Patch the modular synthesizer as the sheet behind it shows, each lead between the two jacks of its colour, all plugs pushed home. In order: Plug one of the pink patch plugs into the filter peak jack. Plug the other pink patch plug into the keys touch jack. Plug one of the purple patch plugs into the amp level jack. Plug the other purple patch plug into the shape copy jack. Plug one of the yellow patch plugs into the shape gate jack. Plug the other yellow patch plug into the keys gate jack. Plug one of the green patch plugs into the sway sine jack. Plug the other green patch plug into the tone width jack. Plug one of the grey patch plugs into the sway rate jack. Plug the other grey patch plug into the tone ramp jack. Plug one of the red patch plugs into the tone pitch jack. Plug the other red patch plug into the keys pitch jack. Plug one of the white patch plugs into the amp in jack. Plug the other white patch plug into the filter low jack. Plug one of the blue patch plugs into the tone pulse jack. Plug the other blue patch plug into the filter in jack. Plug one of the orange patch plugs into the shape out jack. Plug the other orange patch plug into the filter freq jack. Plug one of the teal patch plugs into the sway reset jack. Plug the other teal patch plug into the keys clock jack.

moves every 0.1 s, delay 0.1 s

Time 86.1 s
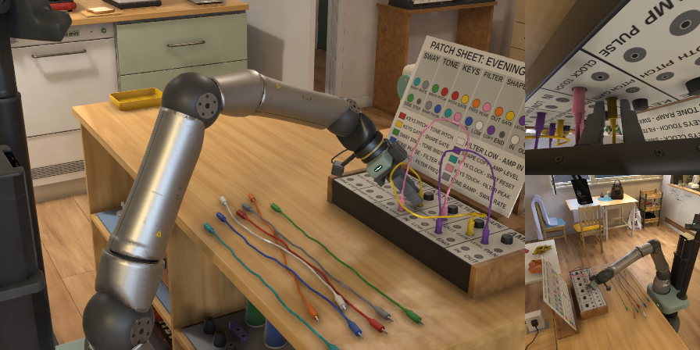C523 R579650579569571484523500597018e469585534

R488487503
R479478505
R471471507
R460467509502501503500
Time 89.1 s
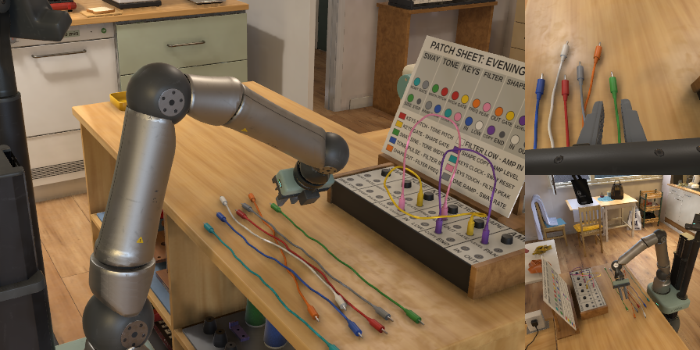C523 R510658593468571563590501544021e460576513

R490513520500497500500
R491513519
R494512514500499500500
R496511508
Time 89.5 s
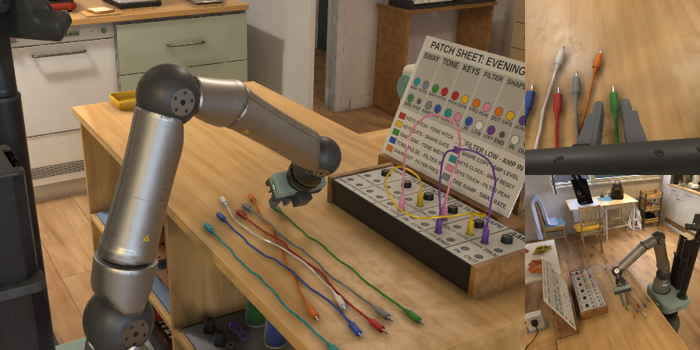C523 R506663601466571562588501547021e462578517

R498509504
R498508503
hold
hold
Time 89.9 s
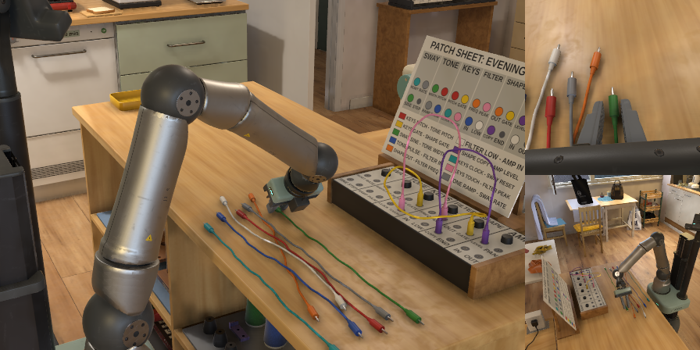C523 R505667603466571562588501547021e464579519

R500502501500499500500
hold
R500502501500500500500
R500502501500500500480
hold
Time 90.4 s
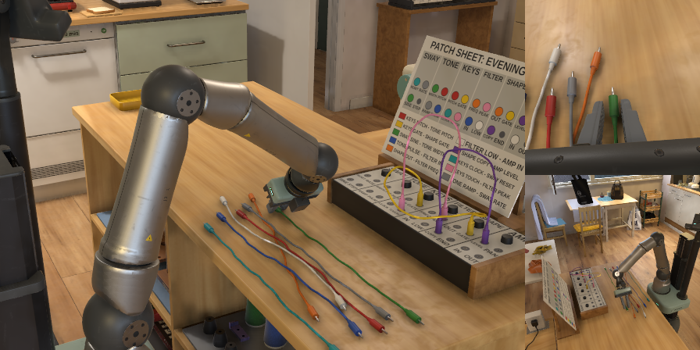C523 R505667603466571562588500548020e464579519

hold
hold
R499500500
R499493500
R500483500500499499500
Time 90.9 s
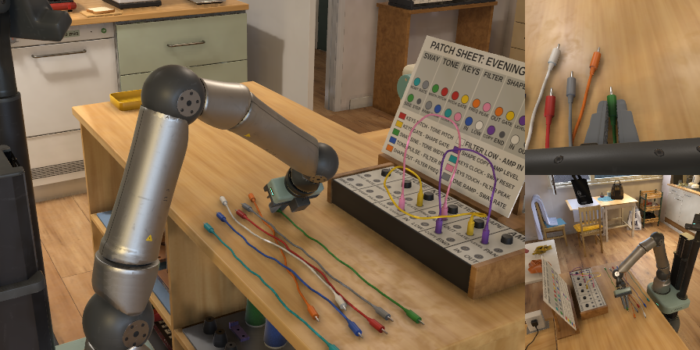C523 R506667603466571562588500548010e464579519

R505474500498495493500
R508470500495489486500
R509472501494485479500
R511477502493482475500
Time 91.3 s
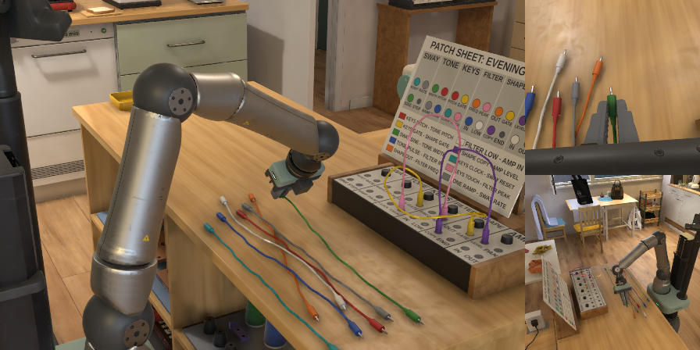C523 R507656603469576557583493555010e461577517

R512480502492481474500
R514481502492481474500
R515483502492481474500
R515487501492481474500
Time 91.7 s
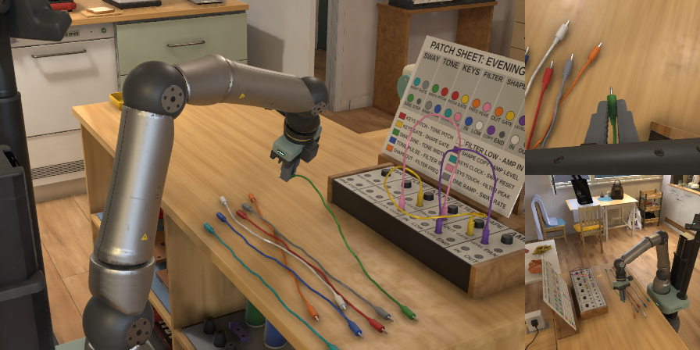C523 R513647604488590541557472577010e457576517

R515489501492481474500
R515491501493481474500
R515494501493480474500
R515495501492480474500
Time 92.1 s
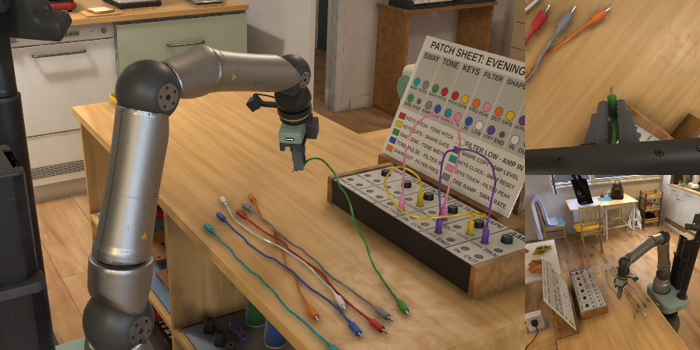C523 R519642604514594531519467592011e454576517

R514497501492481473500
R513498500492481473500
R513498500493481474500
R515500502493482475500
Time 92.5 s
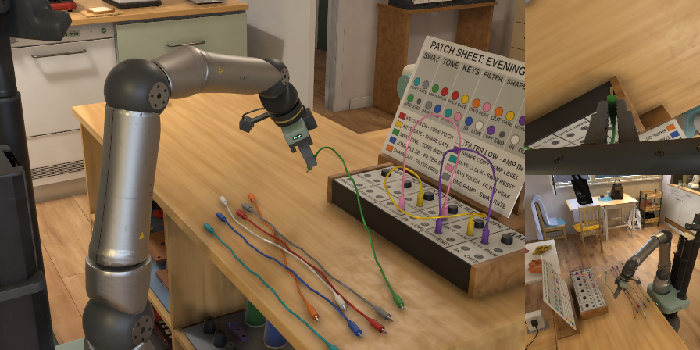C523 R526640605542586529478479595011e450575514

R524503505494485479500
R533507509495489485500
R533509511498494492500
R527508511500498497500
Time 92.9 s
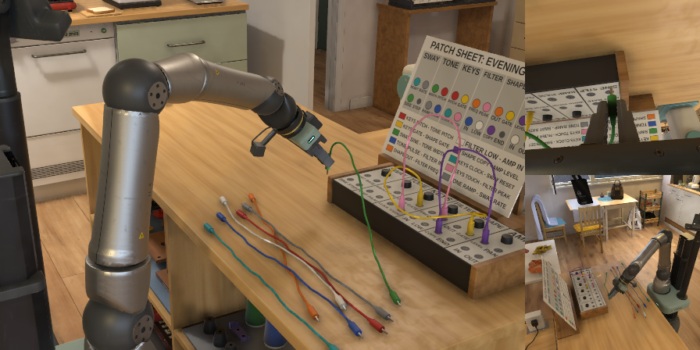C523 R536642607560573533453498588011e451575516

R521506510
R516505508
R508502504
hold
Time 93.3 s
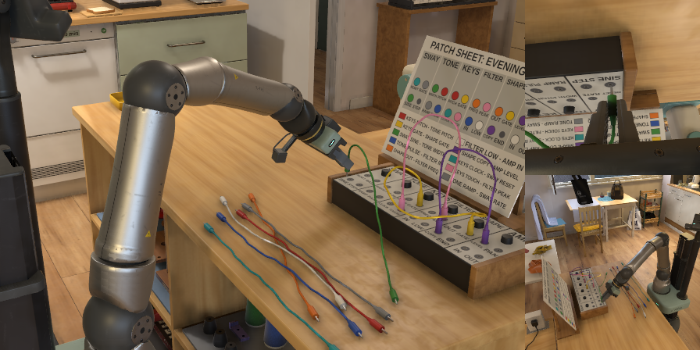C523 R546645612561571534451500587011e457578522

R500500500
hold
hold
R500502500
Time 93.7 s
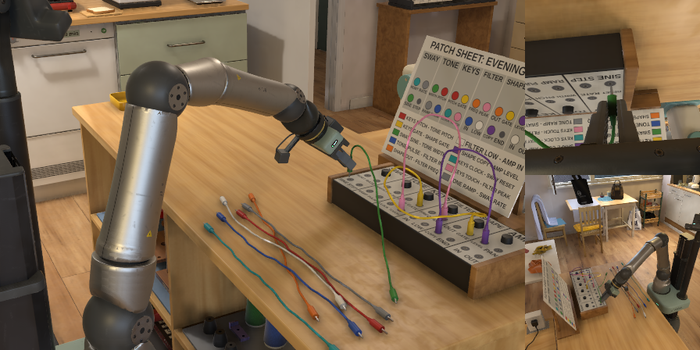C523 R546645612561571535451500587011e457578523

R501505500
R501507500
R501507500
R500508500
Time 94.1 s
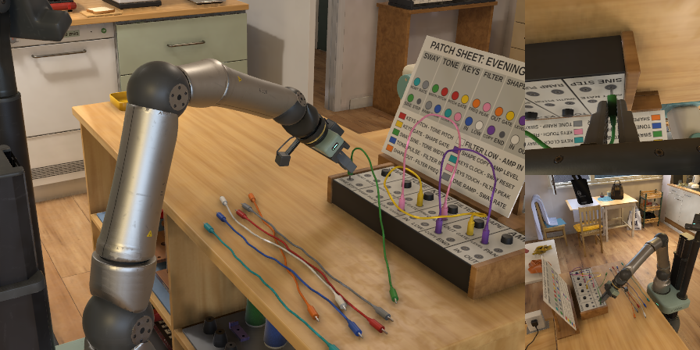C523 R547647612561571535451499587011e458578523

R499511500
R499513500
R499514500
hold
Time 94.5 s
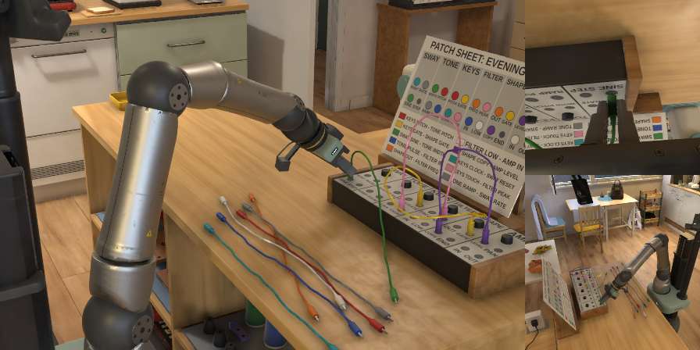C523 R547649612562570535451499587011e458578524

R500510500
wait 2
R499505500
R499502500499500502510
R499501500499500502507
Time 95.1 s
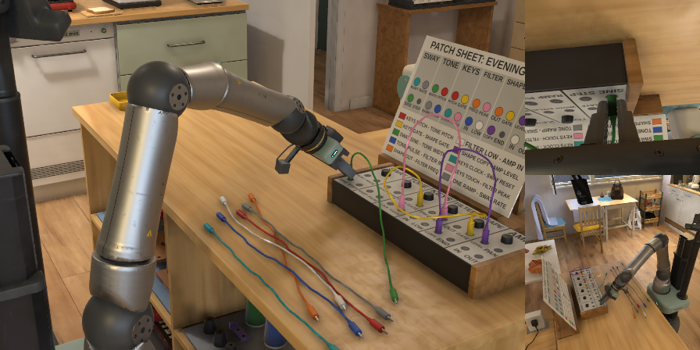C523 R547650612562570535451499587011e458578524

hold
hold
R499499499
R496494497
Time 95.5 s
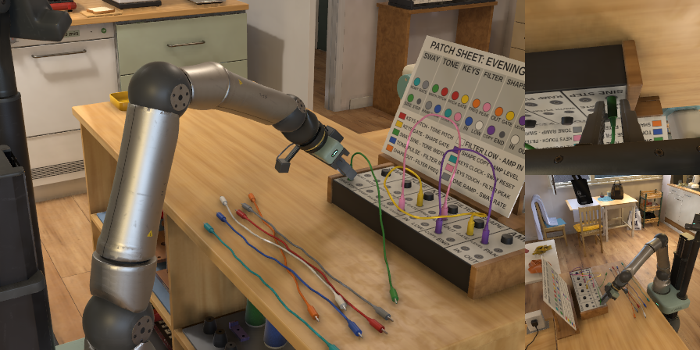C523 R547650612561571535451499587018e458579524

R490488494
R483480487
R479473478498499501500
R485475465491496505500
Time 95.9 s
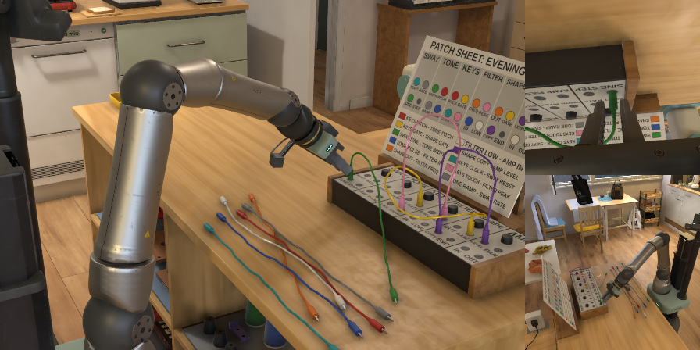C523 R543645609561571535451499587018e454577519

R496483456484491509500
R506493456479487513500
R511501460476485515500
R514507462475485516500
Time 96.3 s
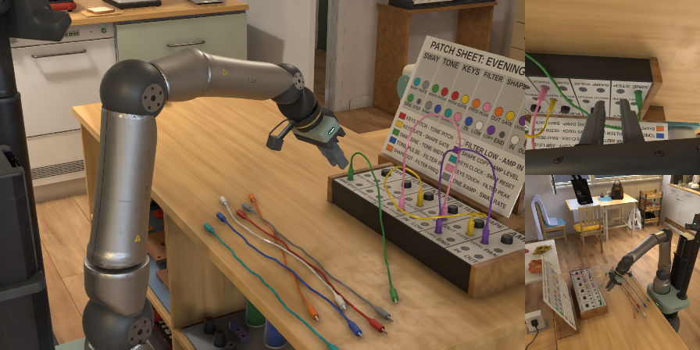C523 R540637591549584525440511580018e451574511

R514507460474485516503
R514508460474485515500
R514508460475486515500
R513509459475486515500
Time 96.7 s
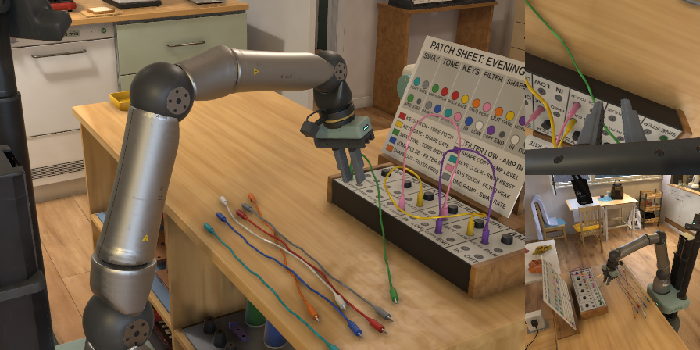C523 R545640575525597499421521557021e461578518

R512510459474485515500
R512509459474485515500
R512510459474486515500
R511511458475486515500
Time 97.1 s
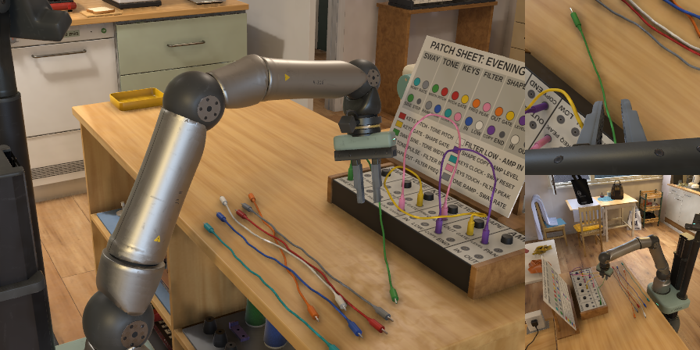C523 R551643557507594465406518529021e473583525

R509512457476486514500e514511512
R508518457479488512500
R507523460483490509500
R505522471491494505500
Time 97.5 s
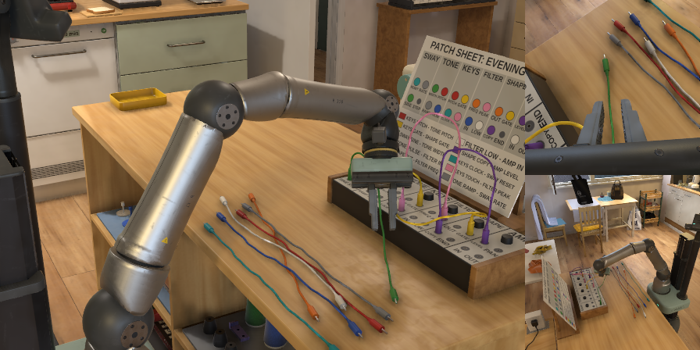C523 R555649538500577436400504505021e480588529

R502517485497498502500
R501509494
R500503498
hold
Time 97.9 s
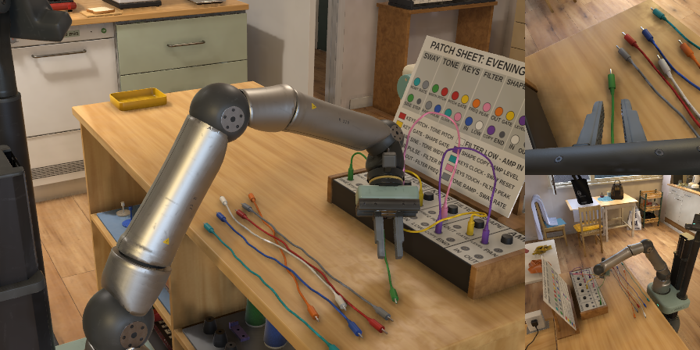C523 R556657530499571429400499500021e481589529

hold
hold
hold
R500502497
R500504492
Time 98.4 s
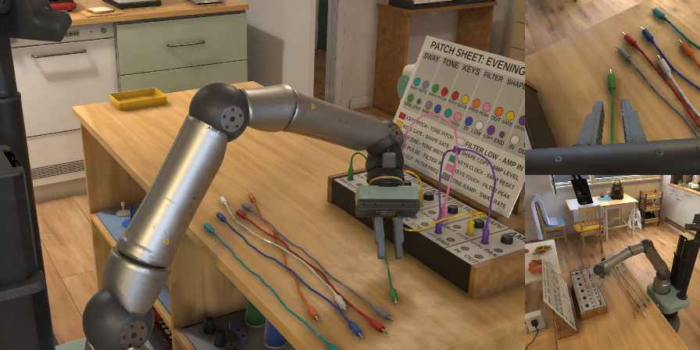C523 R556657530500571429400499500021e481588529

R500508485
R499511480
R499512478500499500500
R500513480
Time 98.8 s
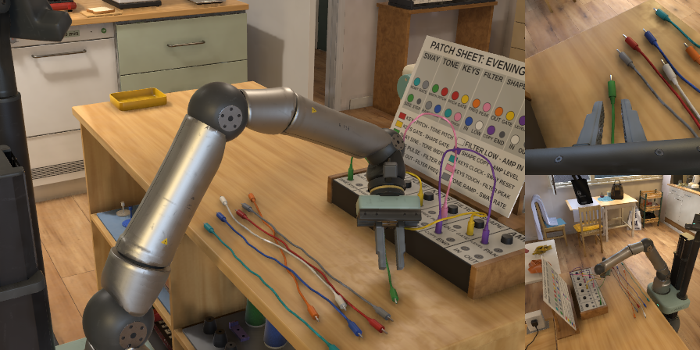C523 R556660524499571429400499500021e481587527

R500512485
R500510491
R500509495
R500508497
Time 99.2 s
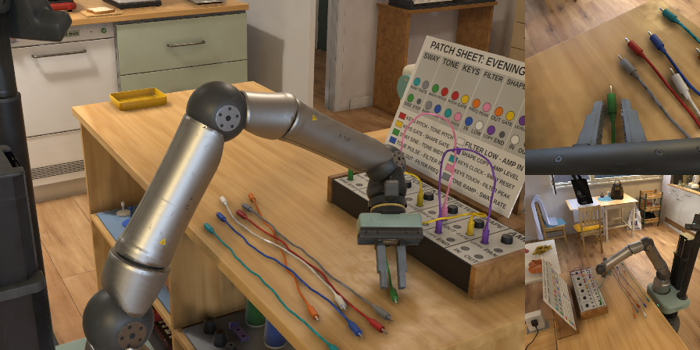C523 R556665517500571429400499499021e481587525

R500504498
hold
R500503499500500500500
hold
R500503499500500500480
hold
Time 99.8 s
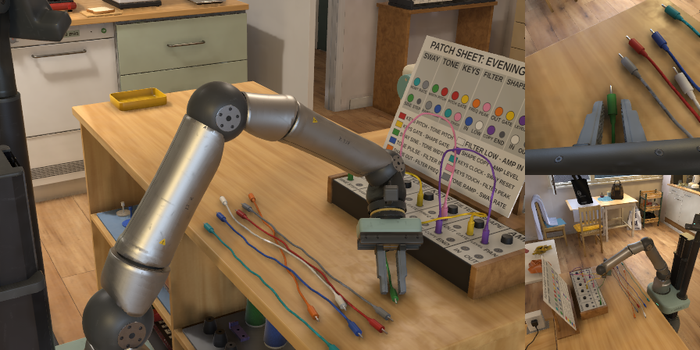C523 R556667516501571429400500499021e481587525

hold
hold
R500501499
R500494499
R500484499
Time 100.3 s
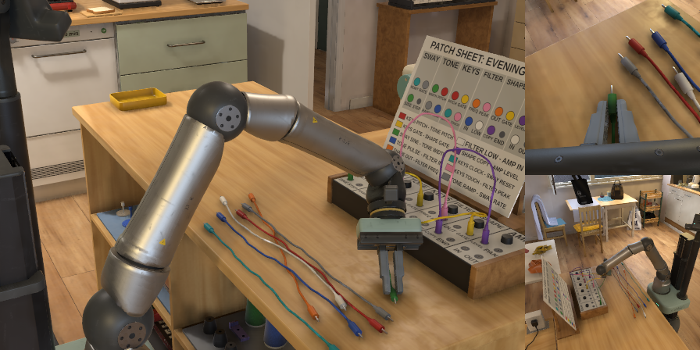C523 R556667516501571429400500499011e481587525

R500467501502501499500
R500455504504503498500
R500448511510506495500
R500448519515509491500
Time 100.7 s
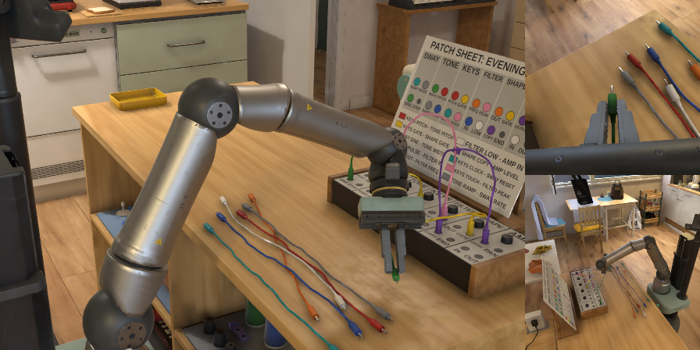C523 R556653517501573432400501501011e477584522

R499452528518511489500
R498460537519512489500
R496469544520512488500
R495475549521513487500
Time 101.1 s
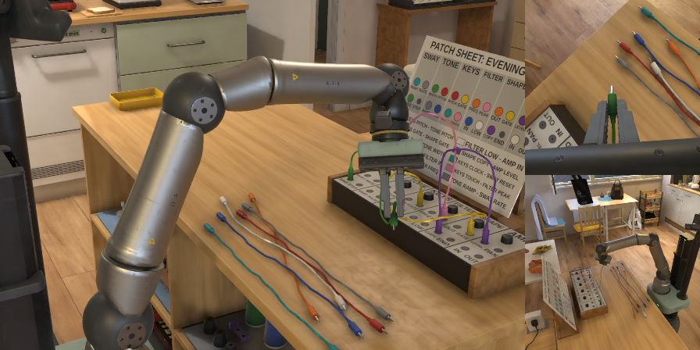C523 R556633529504588452403514518011e472581518

R495479552522513487500
R494481552522513487500
R493481550522513487500
R493482551523513487500
